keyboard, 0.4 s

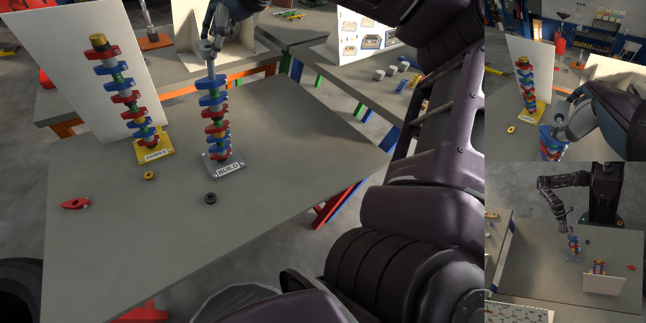R -69 183 436, -46 86 -20, -40 0 92, 30, tips 12 10 104, 12 67 105, 5 37 53, -9 36 47, -18 35 43. Base. Head -28 52. Camera 1265, 0 79 61, 100 0 0

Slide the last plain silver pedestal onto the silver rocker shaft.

> f37 x15
